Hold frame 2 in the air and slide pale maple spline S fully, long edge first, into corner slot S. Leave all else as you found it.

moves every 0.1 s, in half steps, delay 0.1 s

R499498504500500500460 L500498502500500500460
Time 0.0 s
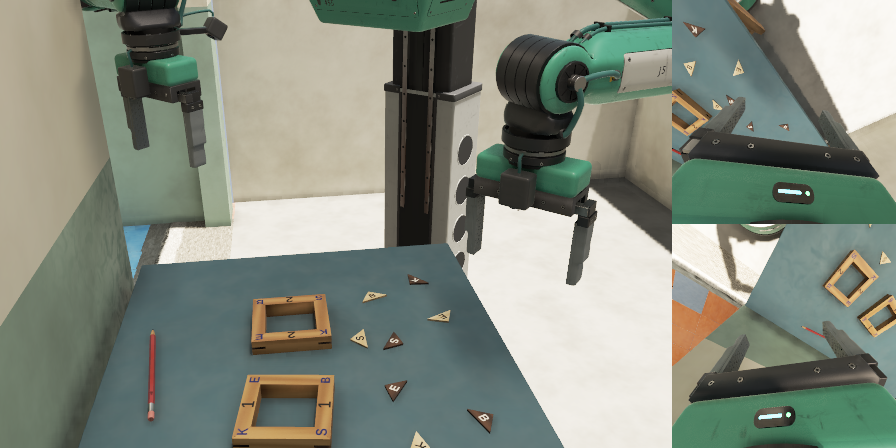C526 R444572451501600500578499437110e401521534 L552593411500600500578500437110e633539457

R502500502500506500460 L497498503500496500460
R502502500498512502460 L495500505500492500460
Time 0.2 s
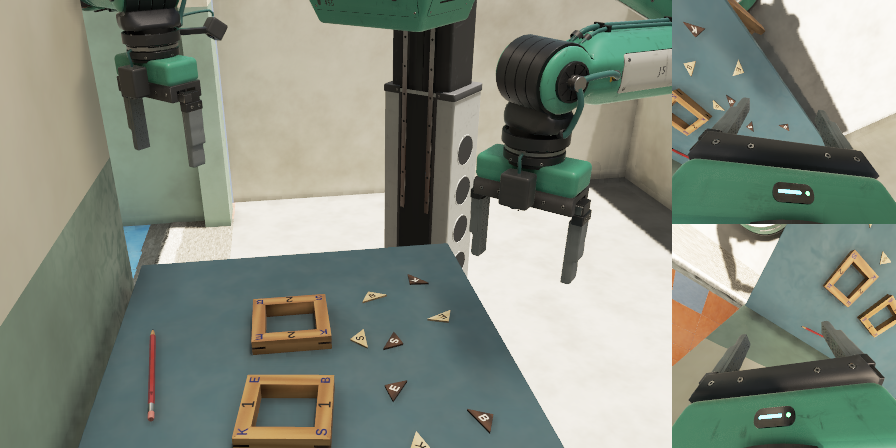C526 R444572451501600500578499437096e401521534 L552593411500600500578500437087e633539457

R506508499497526503460 L488502506500486500478
R509514496495540503465 L482506506500476500500
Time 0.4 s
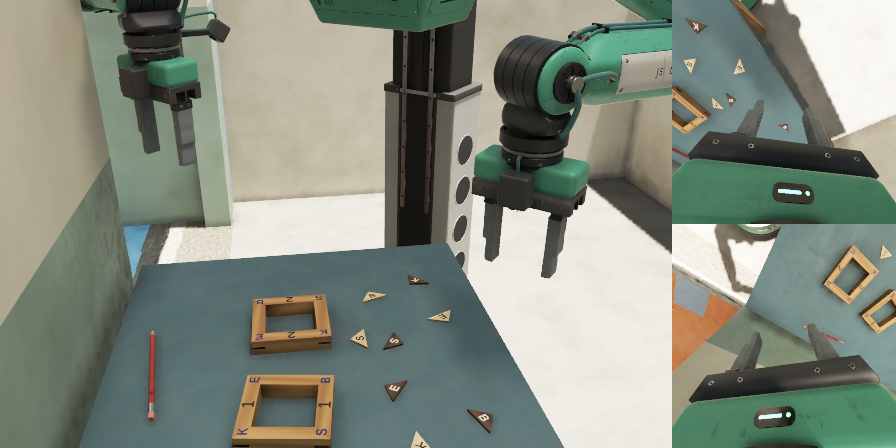C526 R444572451500600499574499433058e401521534 L551593411500600500580500440054e633540457

R510518494495552505500 L476508507500470500500
R510518492494556507500 L473508508500466500500
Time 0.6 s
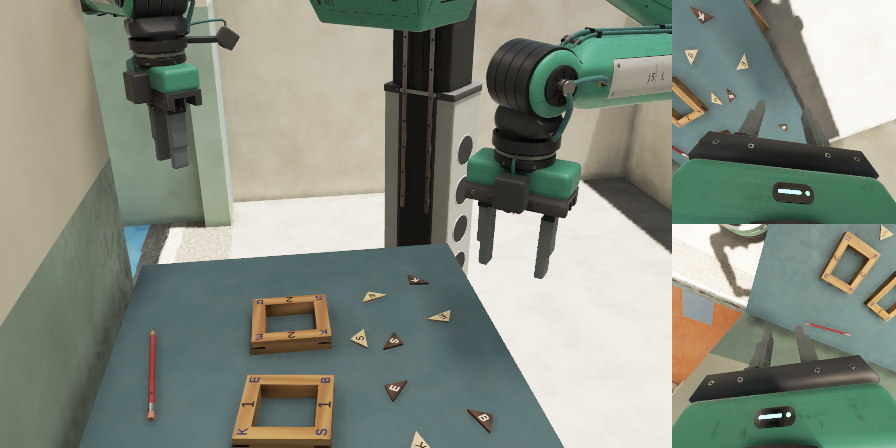C526 R445574450498600498561499421034e402522534 L549594412500600500586500449054e631542457

R512518492496556507500 L473506508498466500500
R513520495496558507500 L472508508498466500500
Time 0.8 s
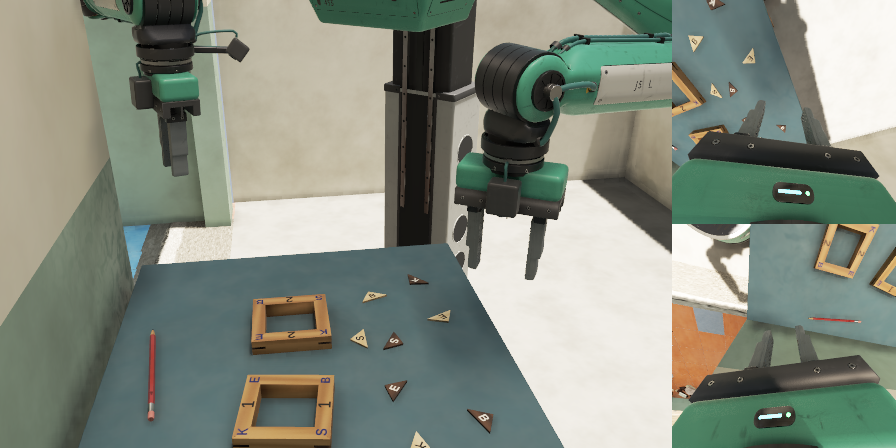C526 R446576449495600497543499410034e403523533 L546595412500600500592500460054e628545457

R513520495496558507500 L472508508500466500500
R510520494498556508500 L472508508500466500500
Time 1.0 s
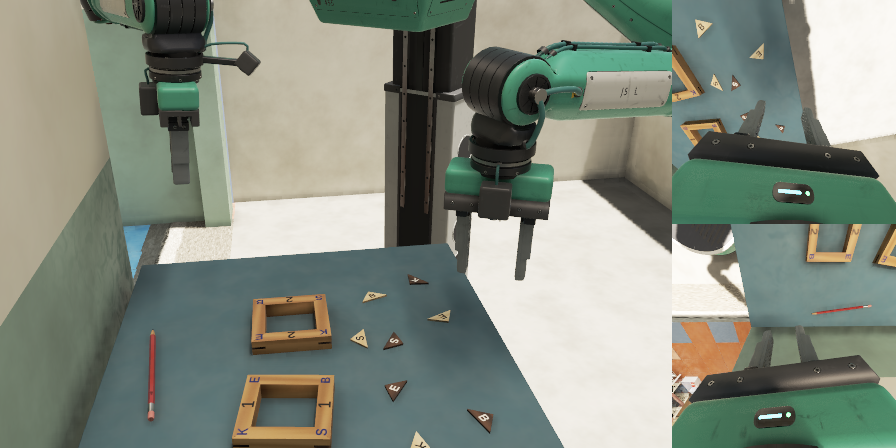C526 R448579448492600498523499403034e406525531 L543597413500600500596500472054e625549457

R512520494500556508500 L469506509500466500500
R512520494500558508500e535520479 L467506509500466500500
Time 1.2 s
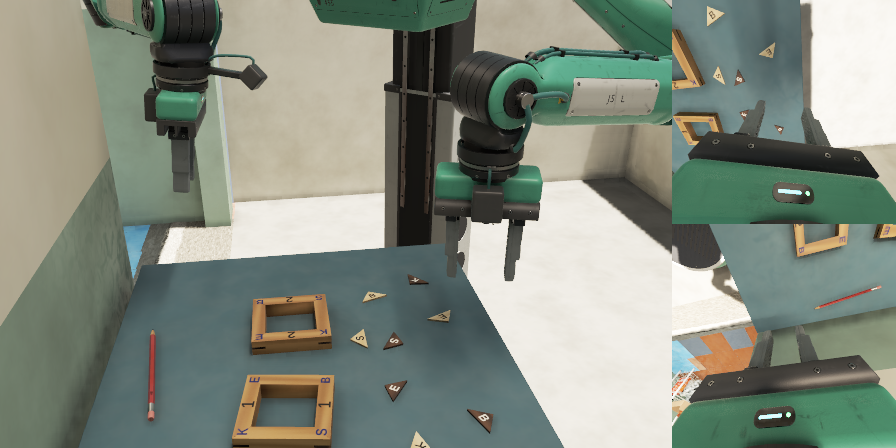C526 R449581447489599500502500400034e408526529 L540598413500600500599500484054e622552457

R513520495500556508500e538520478 L470506507500466500500
R513520495500556508500e540520478 L469508509500466500500
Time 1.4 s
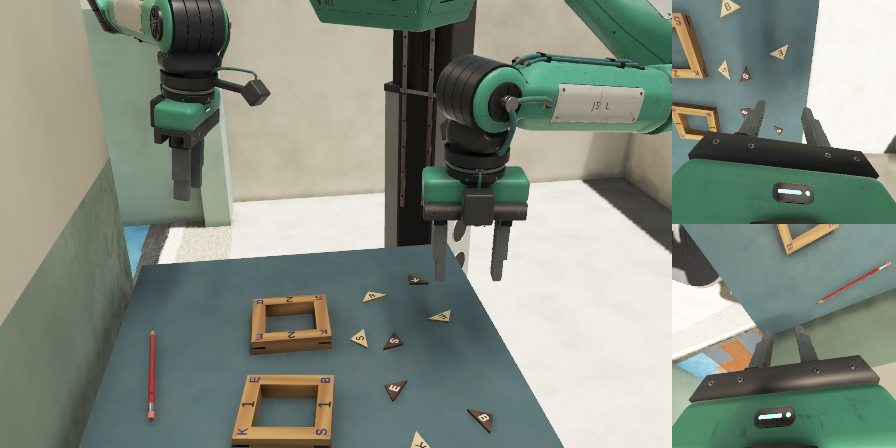C526 R450584446486599503481500402034e412528527 L537598414500600500600500497054e619556457

R513518495502556509500 L469508509500466500500
R515520497502558509500 L467506509500466500500
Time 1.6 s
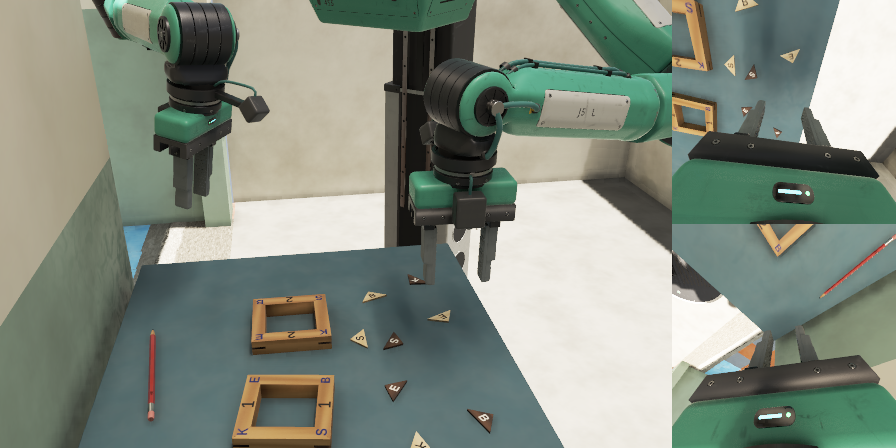C526 R452586445484599507461500408034e416530525 L534600414500600501600500510054e615559457

R513520495503556507500 L470506507498468500500
R513520495503558507500 L469506509498468500500e467520499
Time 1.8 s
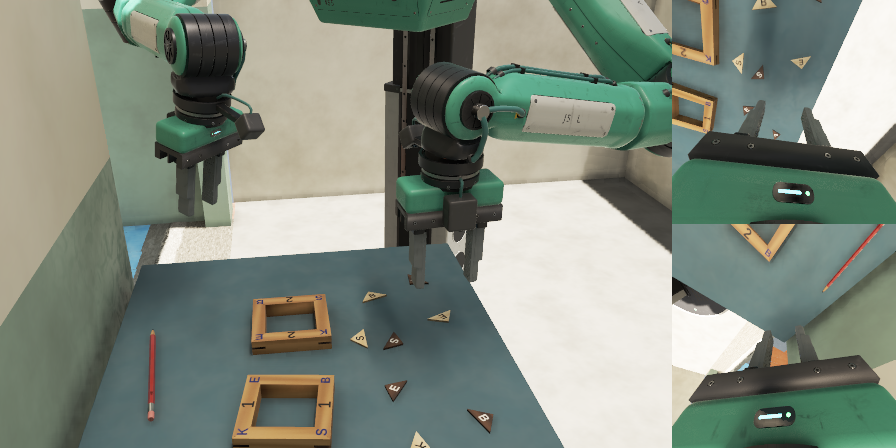C526 R453588444483598512442500419034e420532522 L530600415500600501597500522054e611562458

R515518497505558507500 L469508509500466500500e474506490
R517518498505556505500 L470508507500466500500e474504490
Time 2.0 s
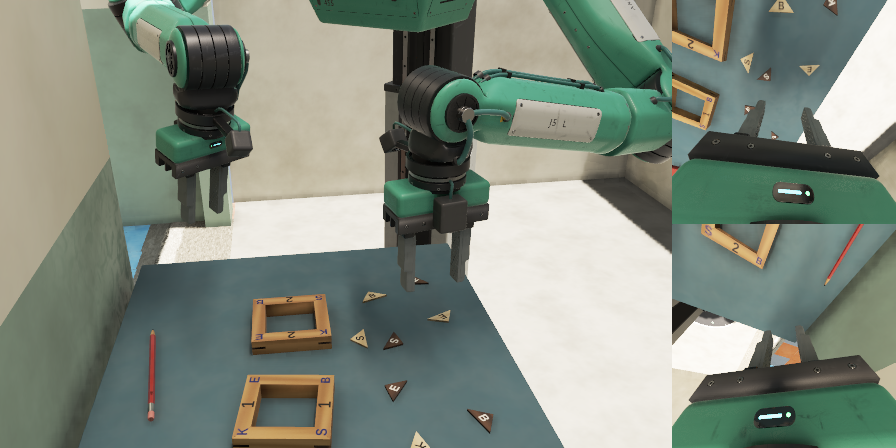C526 R455591443484597517426500433034e424533520 L527601416500600500594500534054e608564458

R517518498505556503500 L470506507500466500500
R517520498505556503500 L471506510500466500500
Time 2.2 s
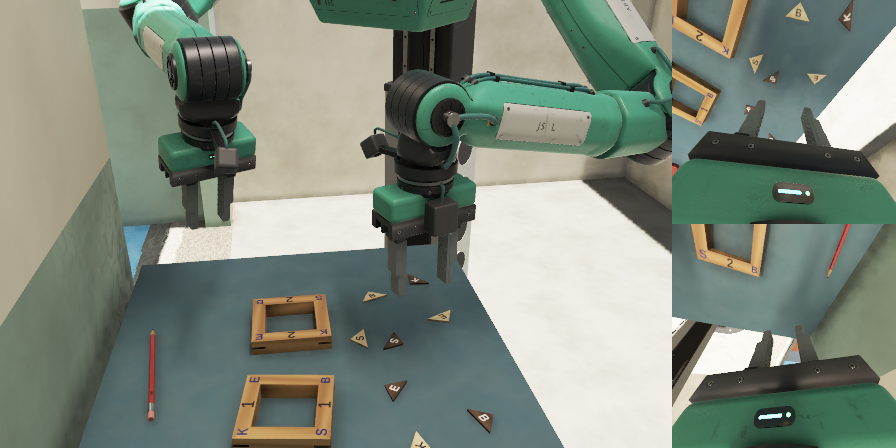C526 R457593443487597522413500450034e429535518 L524603416500600500589499546054e606564457

R517520498505556503500 L472506508500466500500
R517518496505556503500 L472508508498466500500
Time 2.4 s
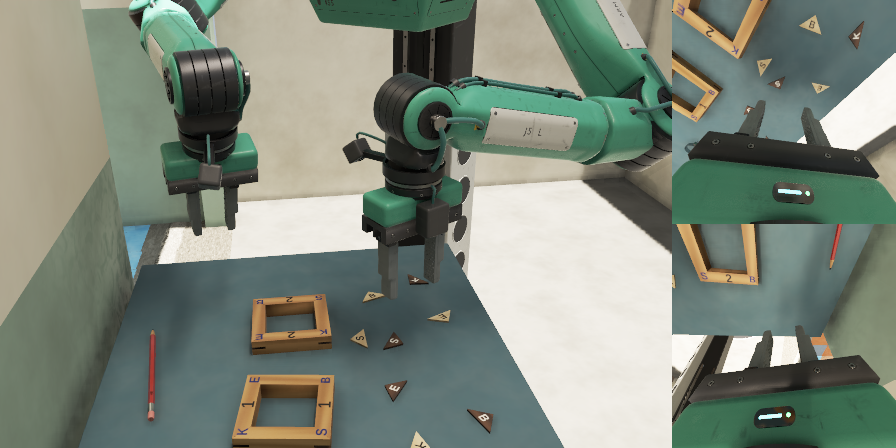C526 R458595442491596527405500469034e433536516 L521603417500600501582499557054e602567458

R517518496506556501500 L474508506498468500500e471514502
R519518498506556499500 L476508507500468500500e481502492
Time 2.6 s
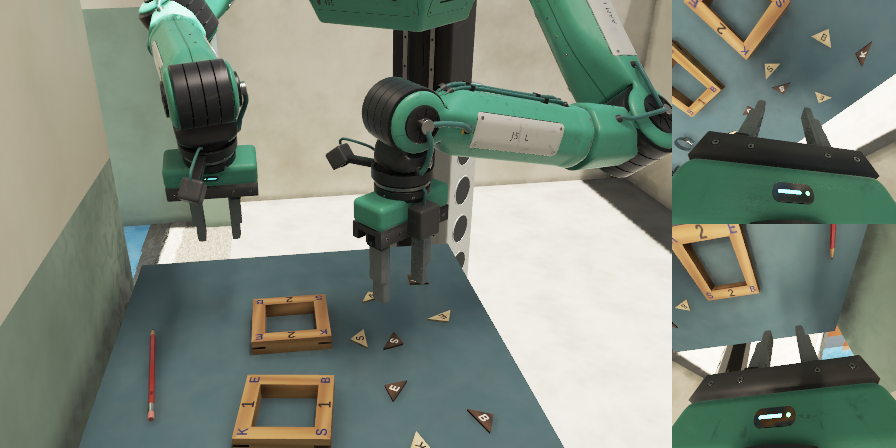C526 R460598441496595531400499490034e438536515 L518605417500600500574500567054e599569459

R519518498506556499500 L476508507500466500500e481500492
R519516496506556499500 L476508507500466500500
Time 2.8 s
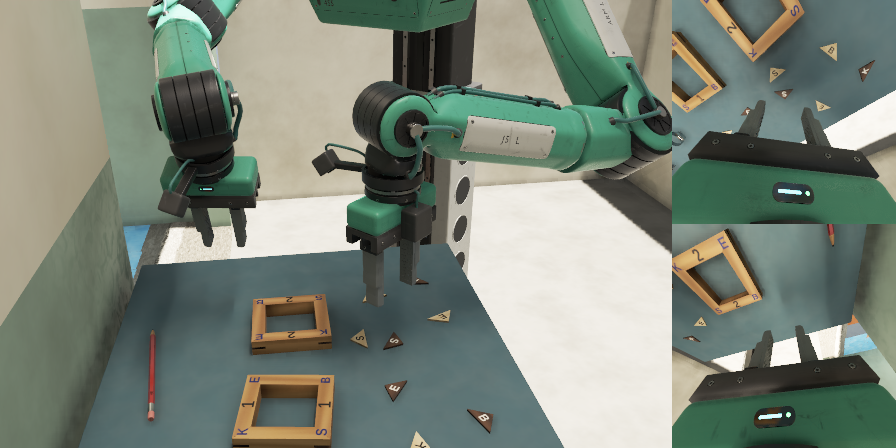C526 R462600441504594534401500511034e441537514 L515606418501600500566499576054e597570458

R517516498506556499500 L478508507500466500500
R517516498507556497500 L480510508498466500500
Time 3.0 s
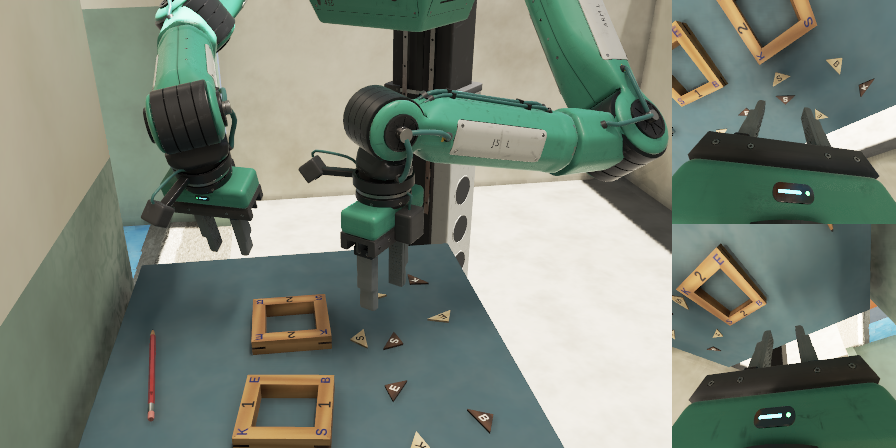C526 R464602440511593535405500532034e444537513 L513607418500600501555499583054e594570458

R517516498505558497500 L482512508498466500500
R519516496505558497500 L484512507500466500500
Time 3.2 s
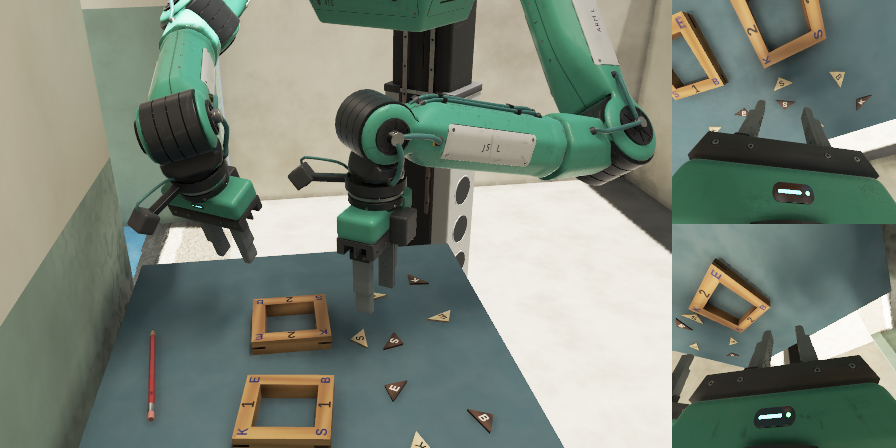C526 R466604439520592534414499551034e446537512 L511608418500600500544500590054e592573460

R519516498505556495500 L485510505500468500500
R517516496503556495500 L487510505500468500500
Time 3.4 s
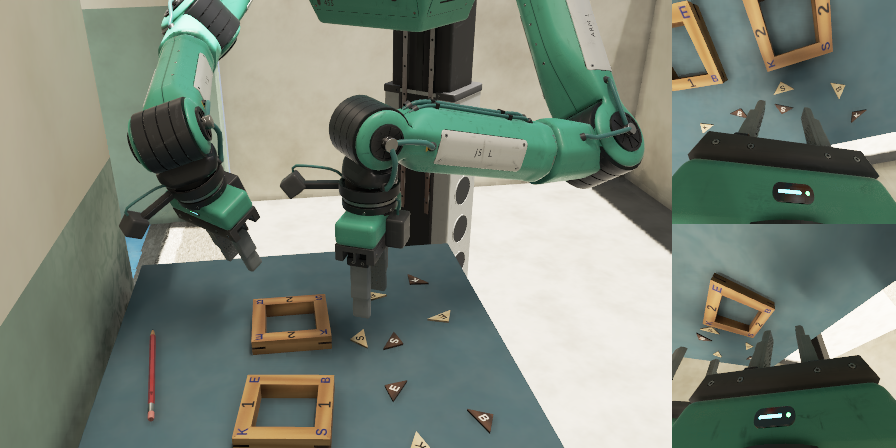C526 R468606438528591531427499569034e446539513 L509610419500600501532499595054e589575461

R515516497503556495500 L488512506500466500500
R515514497504558493500e485540527 L490512506498466500500
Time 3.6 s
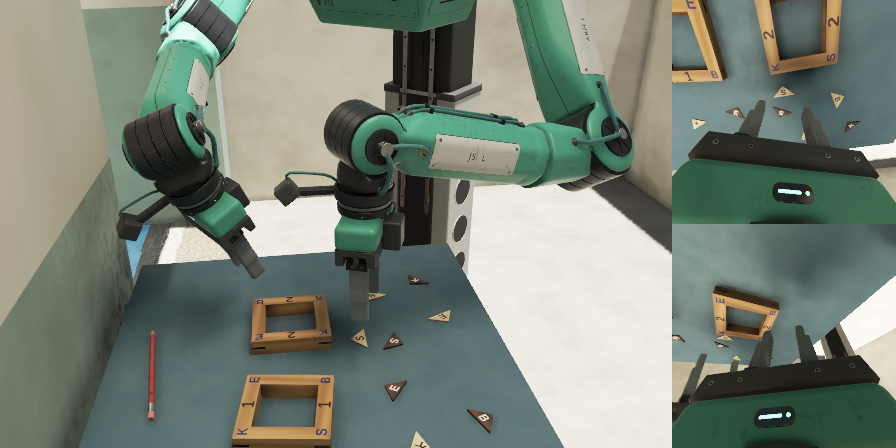C526 R470608437536590526443499582034e445542515 L508611419500600501521499598054e587577463

R515512497502556492500e484546533 L493512505498466500500
R513512497502554492500 L495512503500468500500
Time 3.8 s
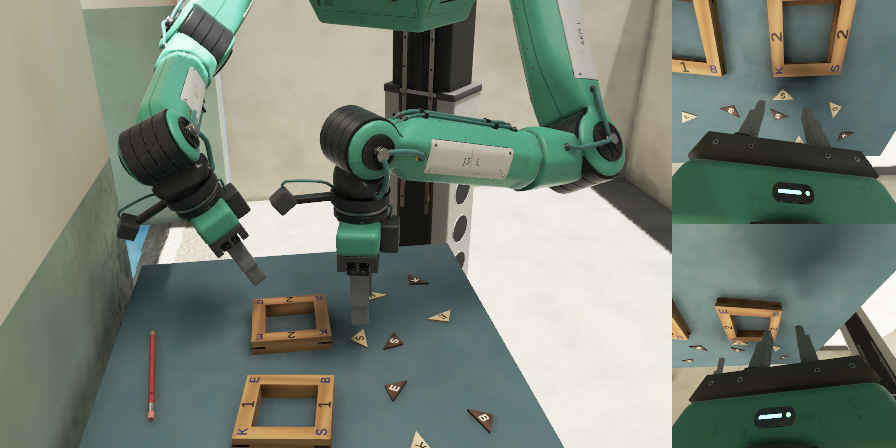C526 R471609436543588519462499592034e443546518 L507613419500600500508500600054e585579465

R509510498501544494500 L497512503500474500500
R506506499499530496500 L499508504498482500500
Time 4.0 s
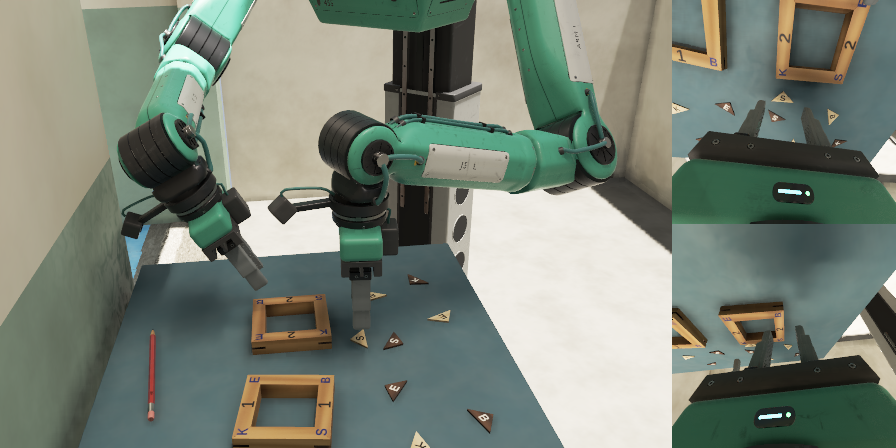C526 R473611436548587510480499598034e441551522 L506614419500600501496499600054e583580467

R506502501498516498500 L499502504500490500500
hold
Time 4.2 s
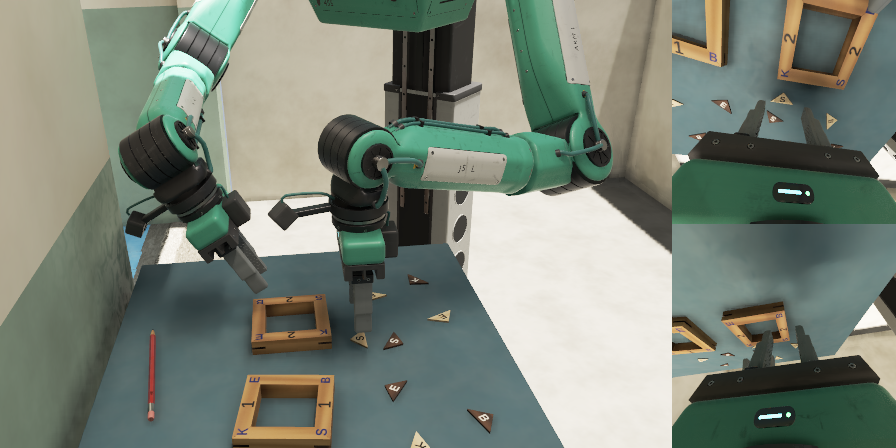C526 R473611435550587506489500599034e439555525 L506615419500600500491500600054e582581468

R499498504500502500500
hold
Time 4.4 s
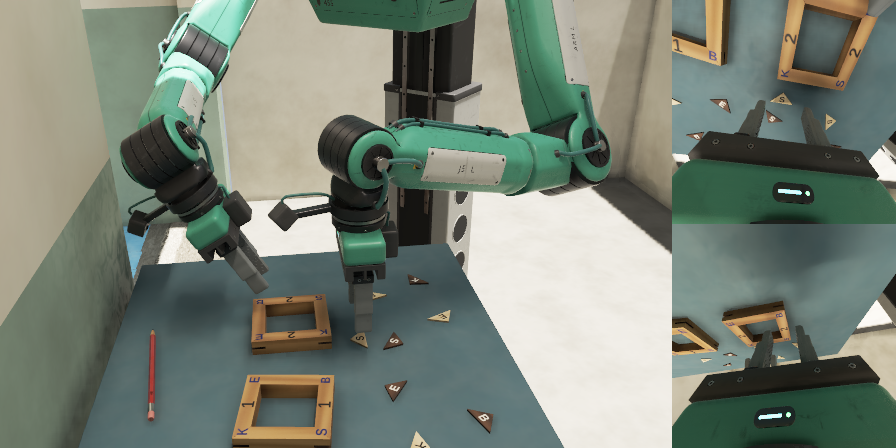C526 R474611435550586505491500600034e439555526 L506615419500600501490499599054e582581468

hold
hold
hold
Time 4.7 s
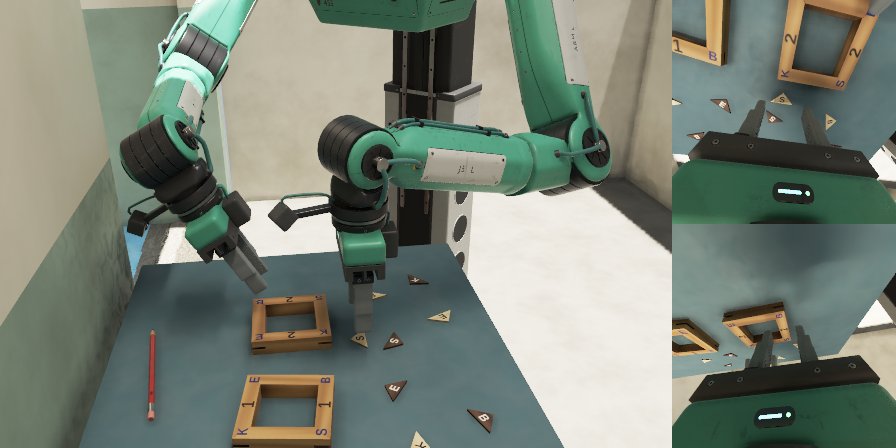C526 R473612436550586505491500600034e439556526 L506615419500600501490499600054e582581468

hold
R501496504
R501496506 L501496504
hold
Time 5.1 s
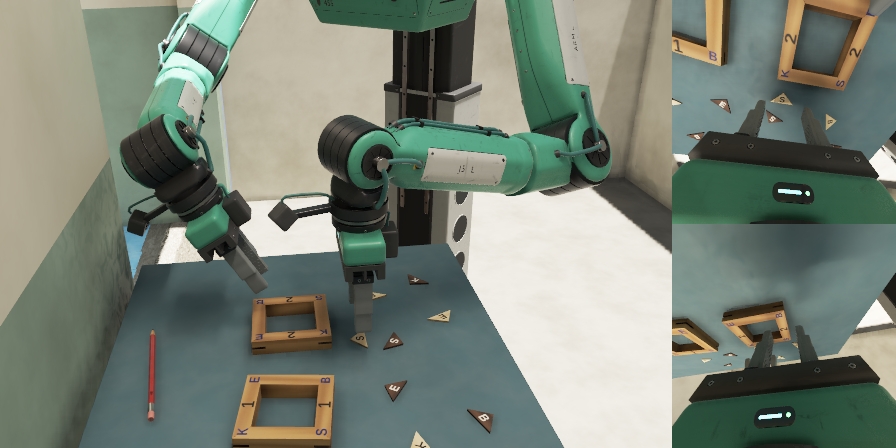C526 R473611436550586505491500600034e439556526 L506615419500600501490499600054e582581468

hold
R502496502
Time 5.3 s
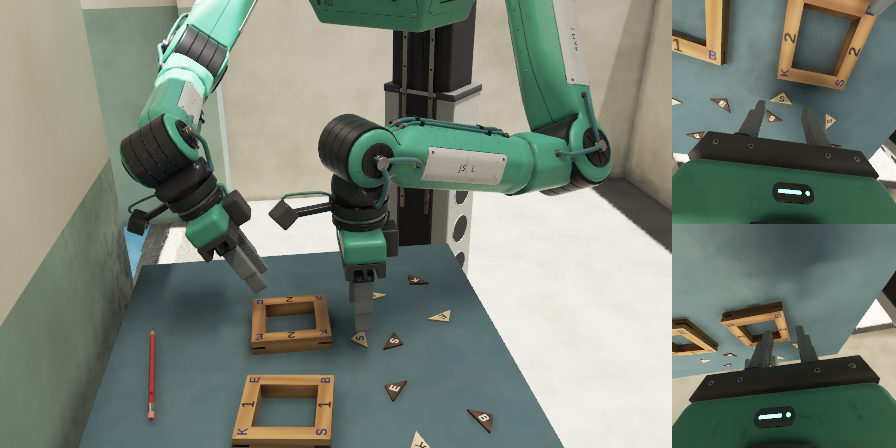C526 R473611436550586505491500600034e438556526 L506615420500600501490499600054e582581468

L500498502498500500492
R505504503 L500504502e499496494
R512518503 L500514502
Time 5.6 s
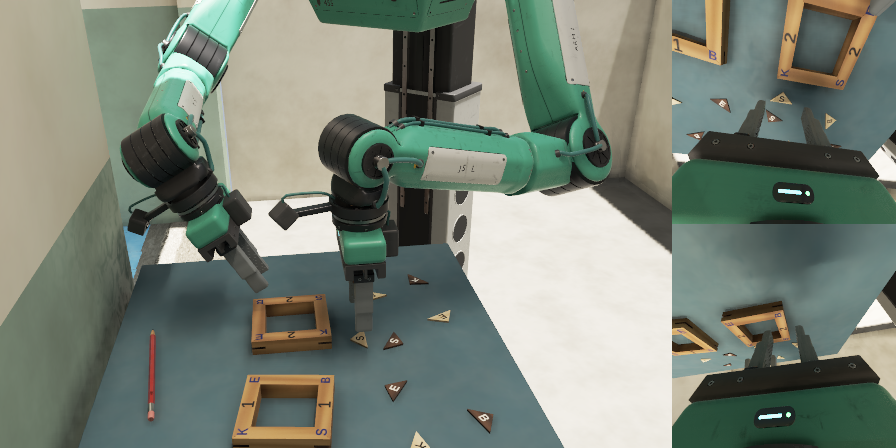C526 R473611436550586505491500600034e439556526 L506615420500600500490500600047e582581468

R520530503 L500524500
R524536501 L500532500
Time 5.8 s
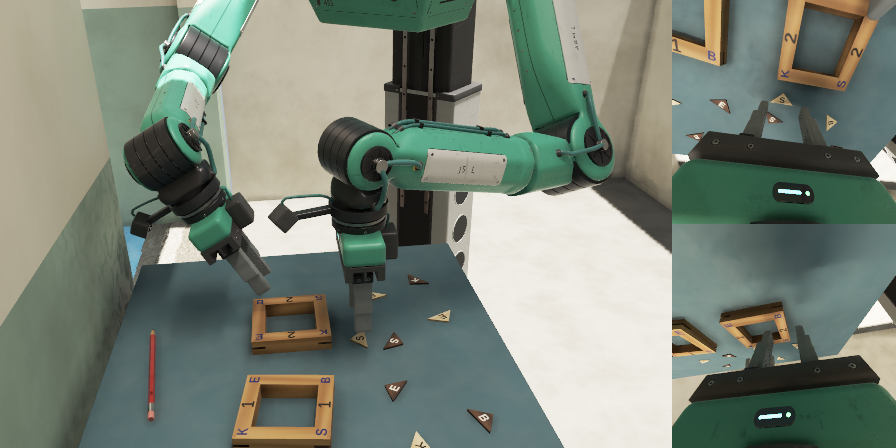C526 R475613436550586505491500600034e440556526 L506617419500600500490500600046e583581468

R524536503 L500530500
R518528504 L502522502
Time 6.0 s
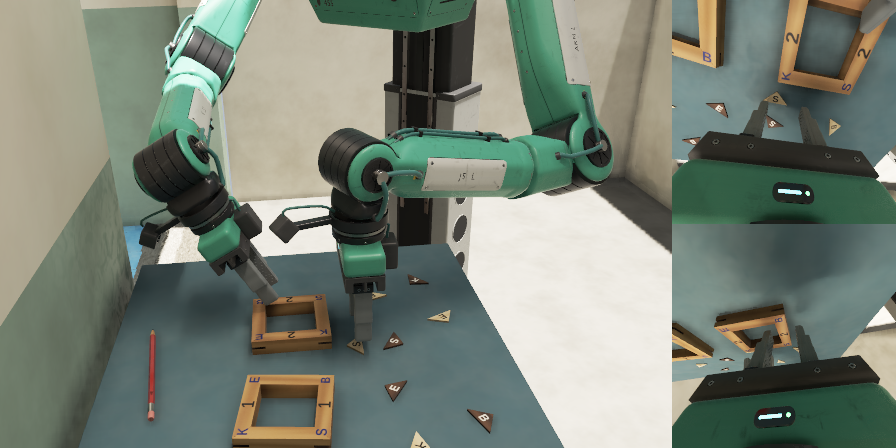C526 R477617436550586505491499600034e442557525 L506620419500600500490500600046e583582469

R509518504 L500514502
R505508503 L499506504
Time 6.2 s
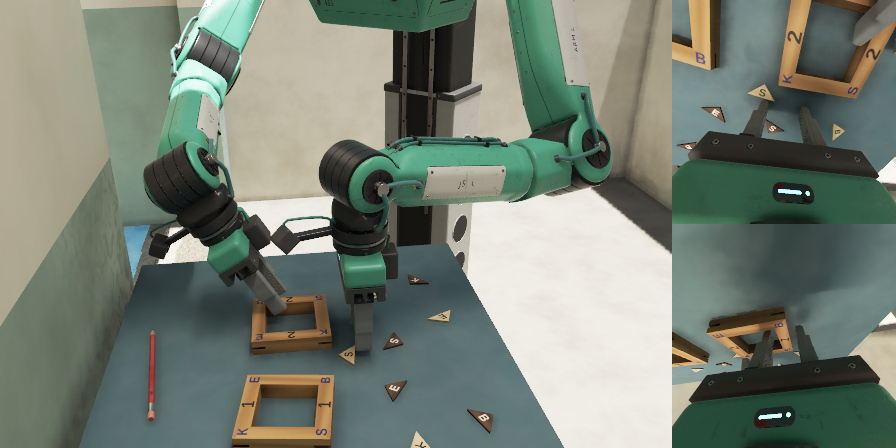C526 R479621436550586505491499600034e444557525 L506623419500600500490500600046e583582470

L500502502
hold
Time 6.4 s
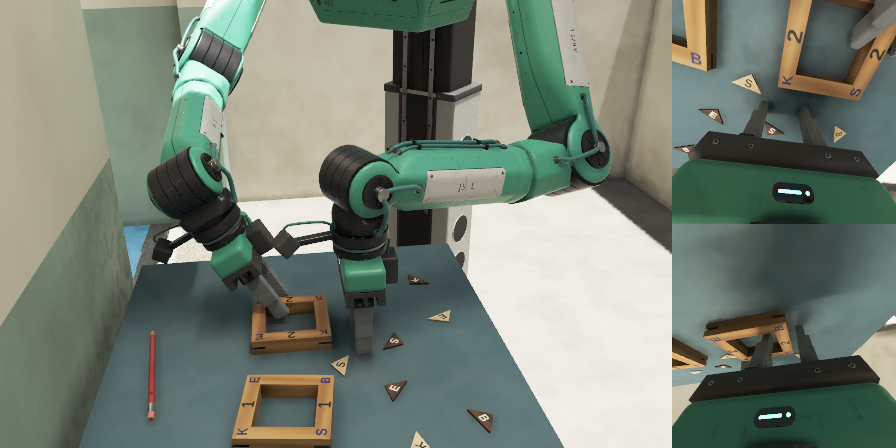C526 R480622436550586505491500600034e445557525 L506624419500600500490500600046e583582470

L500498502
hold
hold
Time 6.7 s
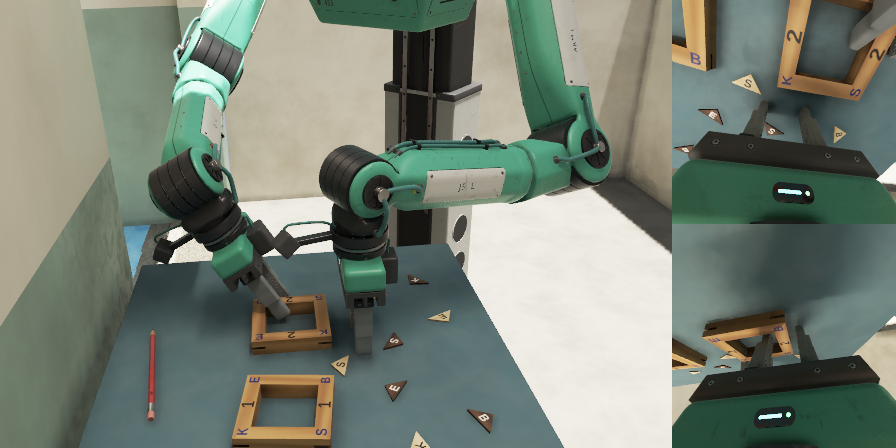C526 R480622436550586505491500600034e445557525 L506624419500600500490500600046e583582470

L500490502
L500476500
L495452493500504500500
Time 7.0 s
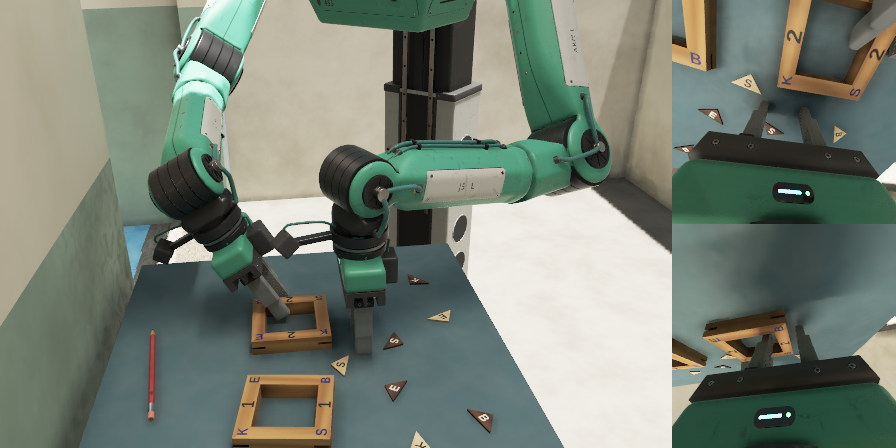C526 R480622436550586505491500600034e445557525 L506624419500600500490500600046e583582470

R501498504 L490430481500510500500
L480438461500520500500e473468449
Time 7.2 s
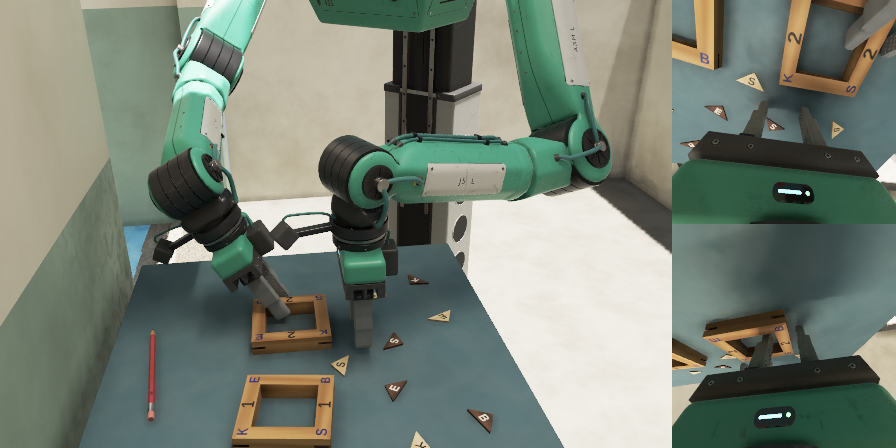C526 R480622436550586505491500600034e445557525 L506619418500600500491500600046e582581469

L471466440500528500500e462460442
L472496444500528500500e463468455
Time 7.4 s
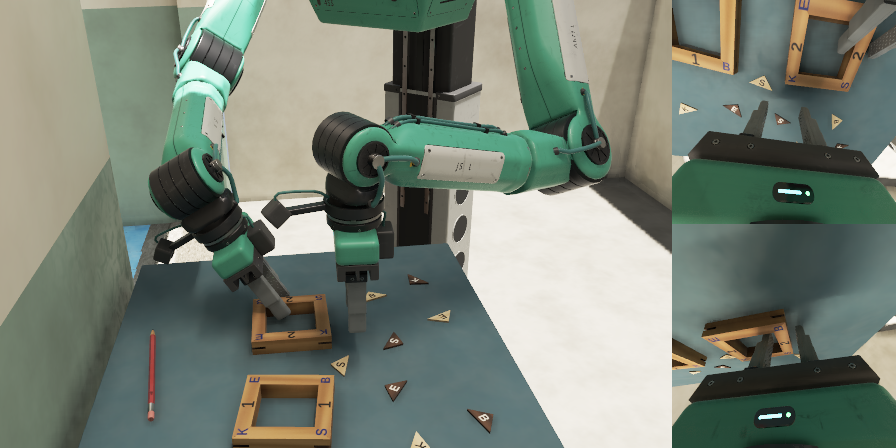C526 R480622436550586505491500600034e445557525 L504612414500600500498500600046e580578464

L483514467500522500500
L494516490500514500500
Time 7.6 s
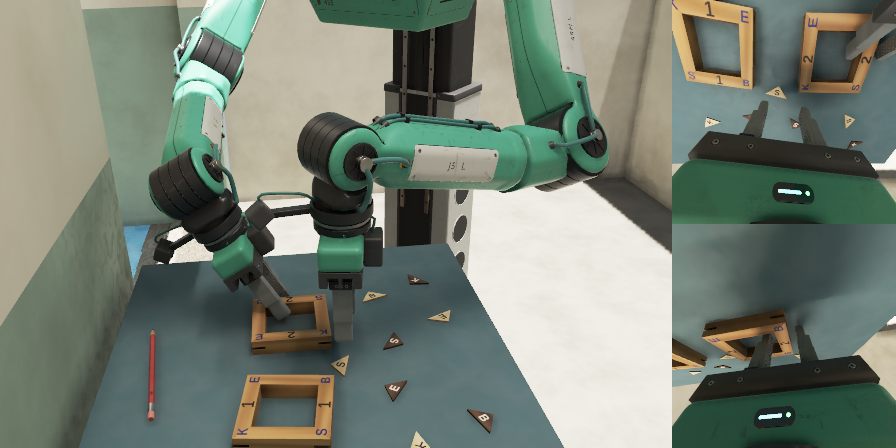C526 R480622436550586505491500600034e445557525 L501612407500600500508500600046e576575459

L498506500
hold
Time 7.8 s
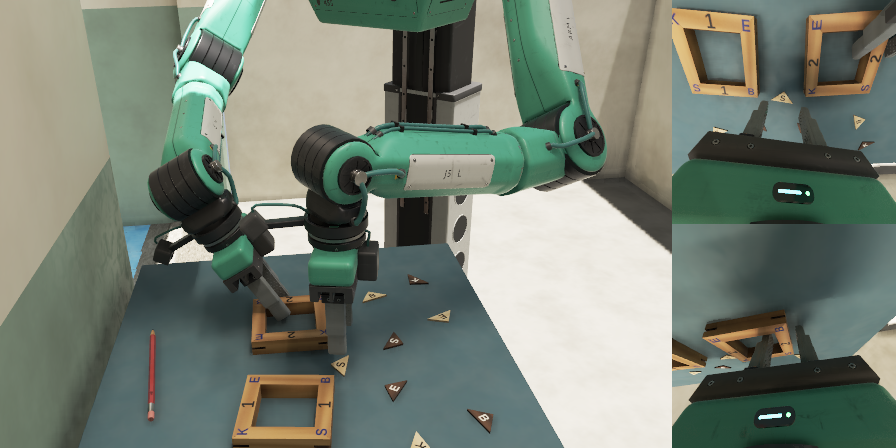C526 R480622436550586505491500600034e445557525 L500614406501600501514499599046e575574458

hold
hold
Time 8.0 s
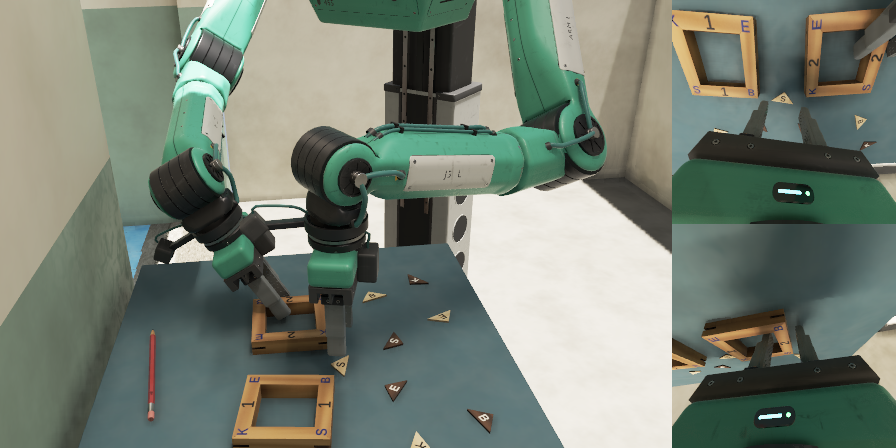C526 R480622436550586505491500600034e445557525 L500614406501600500514500599046e575574458

hold
L501498504
L502508502
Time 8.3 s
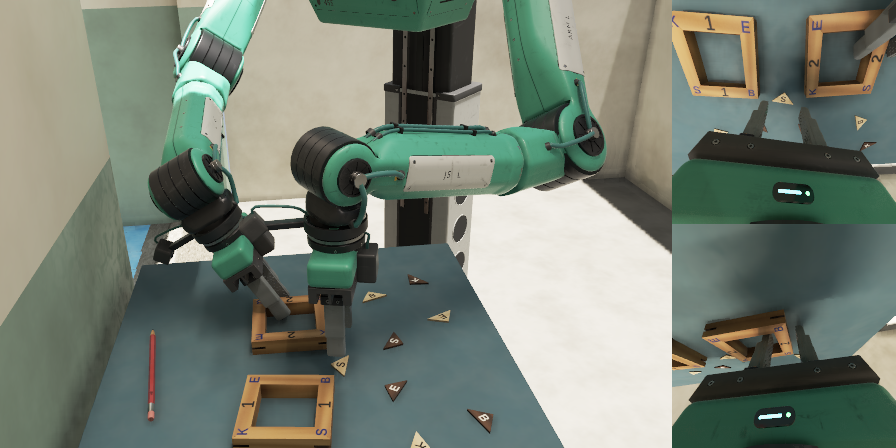C526 R480622436550586505491500600034e445557525 L500614406500600500514500599046e575574458

L502522502
L500532502
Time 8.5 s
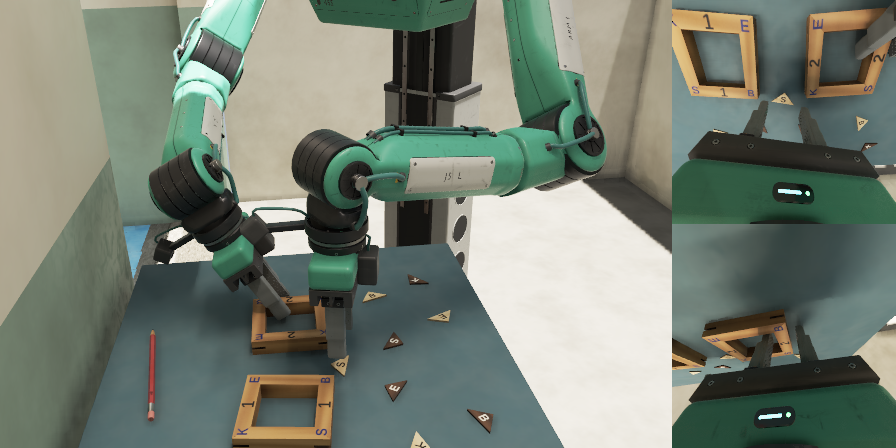C526 R480622436550586505491500600034e445557525 L500616405500600500514500599046e575574458

L500536502
L500530502
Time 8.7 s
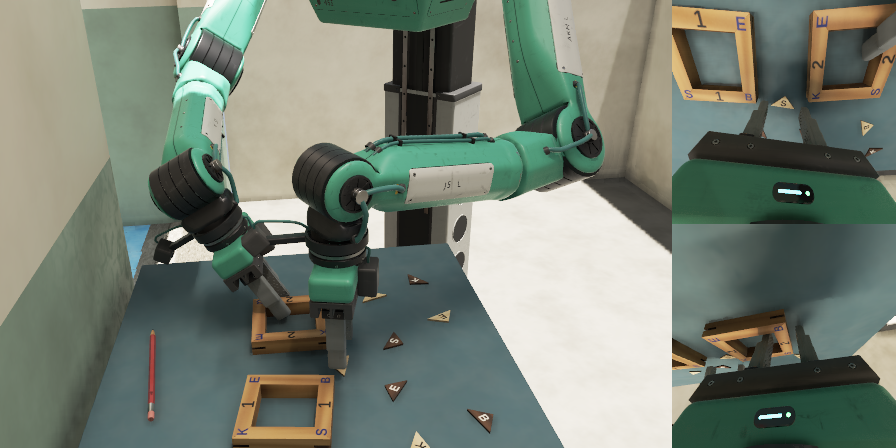C526 R480622436550586505491500600034e445557525 L500620405500600500514500599046e575575459

L502522502
L502510502
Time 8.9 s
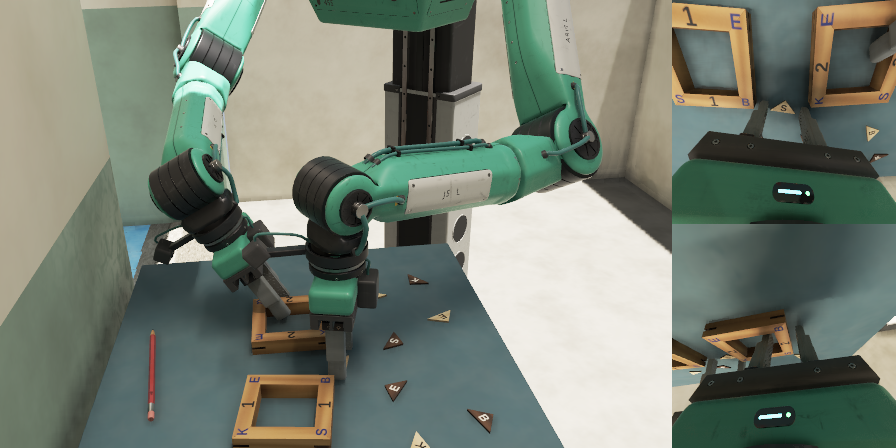C526 R480622436550586505491500600034e445557525 L500623405500600500514499599046e575576460

L500504502
hold
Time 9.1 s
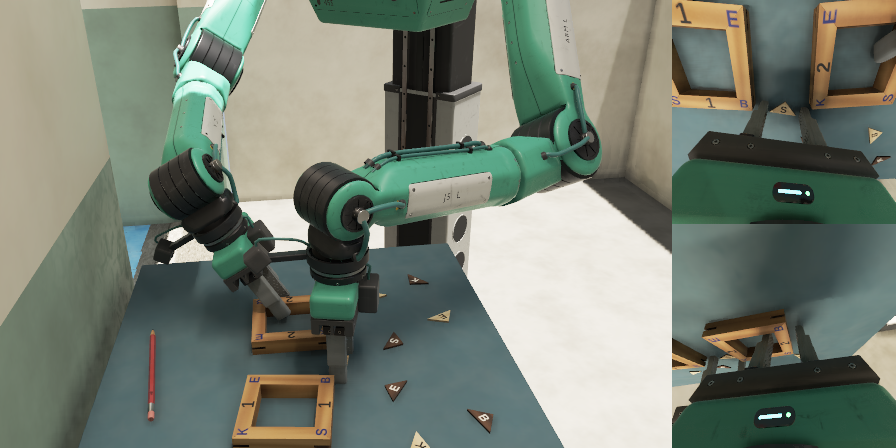C526 R480622436550586505491500600034e445557525 L500624405500600500514500599046e575576460

hold
L500500502
hold
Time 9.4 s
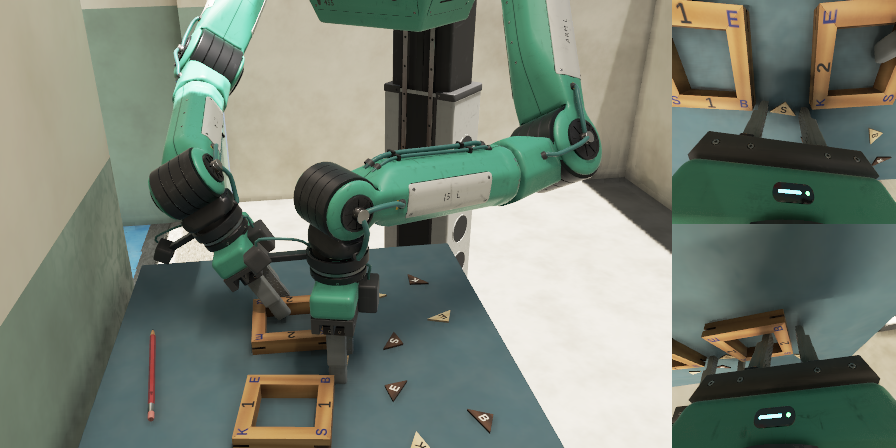C526 R480622436550586505491500600034e445557525 L500624405500600500514500599046e574576460

R500498502500500500466 L500500502500502500485
hold
L500500502500500500500
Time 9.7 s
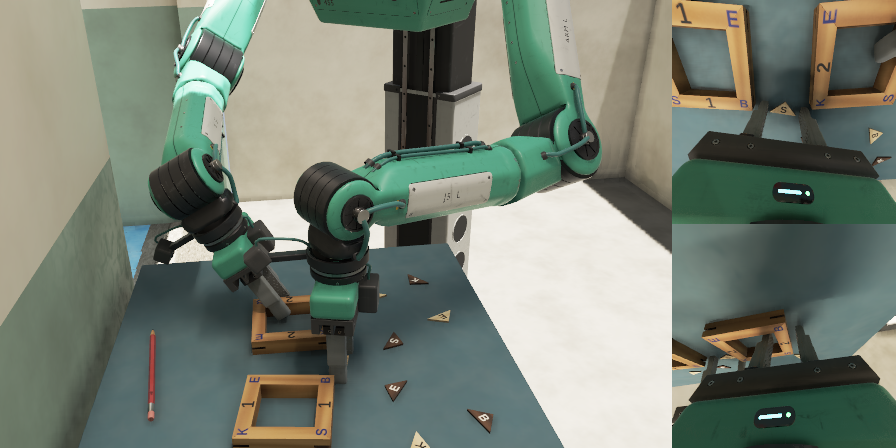C526 R480622436550586505491500600026e445557525 L500624405500600500515500599043e575576460

hold
hold
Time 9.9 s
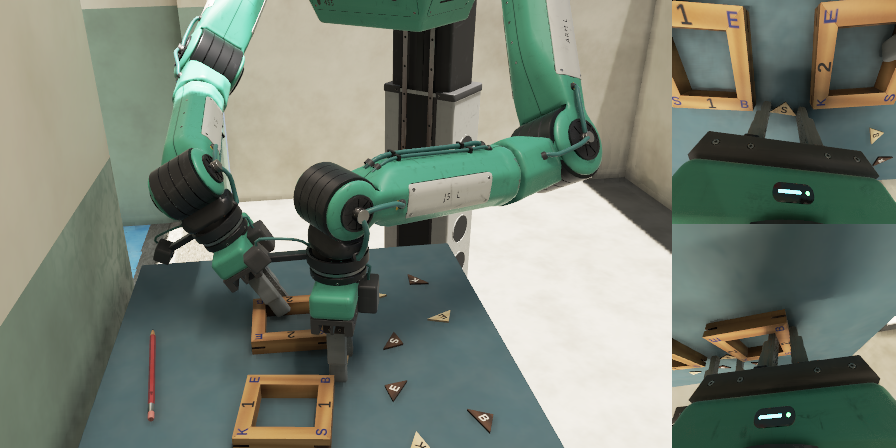C526 R480622436550586505491500600017e445557525 L500624405500600500515500599039e575576460

hold
R499492504 L505486507
R499488504 L509470512500502500500
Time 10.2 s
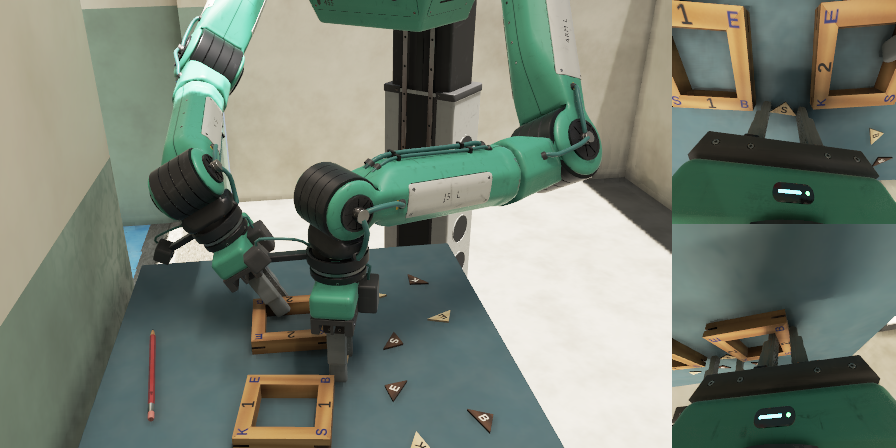C526 R480622436550586505491500600017e445557525 L500624405500600500515500599039e575576460

R499480504 L524456522500512500500
R501472504 L537454537500526500500
